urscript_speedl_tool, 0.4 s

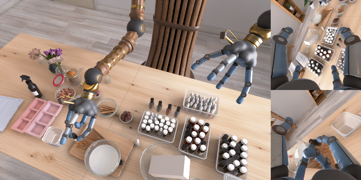R -280 801 346, -29 56 -77, 13 82 55, 65, tips 0 -110 179, 18 0 180, 0 -25 113, -17 -1 180. L 316 573 473, -60 65 -47, -62 -1 78, 195, tips 0 110 179, 110 0 179, 0 -110 179, -110 0 179. Camera 921, -1 80 60, 100 1 0

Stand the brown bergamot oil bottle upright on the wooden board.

speedl(in_tool([-0.006, 0.120, 0.082, -0.01, 0.00, 0.03]), a=5) # right
rq_move(171) # right
set_thumb([0.000, 0.000, 0.000]) # right
set_index([0.000, 0.000, 0.000]) # right
set_middle([0.000, 0.000, 0.000]) # right
set_ring([0.000, 0.000, 0.000]) # right
speedl(in_tool([0.000, -0.001, 0.001, 0.00, 0.00, 0.00]), a=5) # left
rq_move(0) # left
set_thumb([0.000, 0.000, 0.000]) # left
set_index([0.000, 0.000, 0.000]) # left
set_middle([0.000, 0.000, 0.000]) # left
set_ring([0.000, 0.000, 0.000]) # left
